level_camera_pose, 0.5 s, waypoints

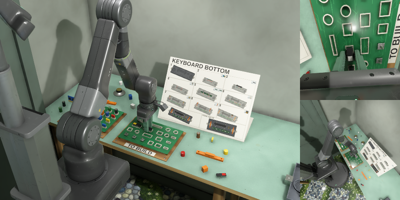R -32 1008 1236, 0 100 0, -48 0 -88, 24. Base. Camera 1039, -1 57 82, 100 2 0
R492752559500600500452500412024 B500500500

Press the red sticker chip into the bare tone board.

R492747558499600500452500412029
